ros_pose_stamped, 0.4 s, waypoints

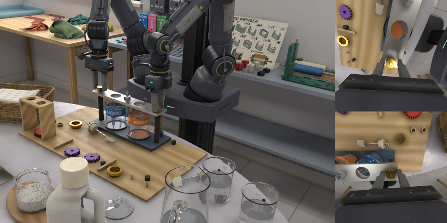R 380 -147 900, 0 0 -100, 6 -100 0, 36. L 381 143 899, 0 0 -100, -99 -14 0, 36. Base. Camera 1292 822 1385, -75 -52 -41, -59 81 5
right_pose: {position: {x: 0.3803, y: -0.1474, z: 0.8995}, orientation: {x: 1.000, y: 0.028, z: -0.001, w: 0.001}}
right_gripper: {position: 0.0362}
left_pose: {position: {x: 0.3806, y: 0.1430, z: 0.8989}, orientation: {x: -0.756, y: 0.655, z: 0.001, w: 0.001}}
left_gripper: {position: 0.0362}
base: {forward: 0.0000, left: 0.0000, turn_left: 0.000}

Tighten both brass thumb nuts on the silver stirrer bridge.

right_pose: {position: {x: 0.3798, y: -0.1465, z: 0.8996}, orientation: {x: 0.992, y: 0.128, z: -0.002, w: 0.001}}
right_gripper: {position: 0.0003}
left_pose: {position: {x: 0.3814, y: 0.1432, z: 0.8988}, orientation: {x: -0.818, y: 0.576, z: 0.002, w: 0.001}}
left_gripper: {position: 0.0002}
base: {forward: -0.0002, left: -0.0001, turn_left: 0.000}
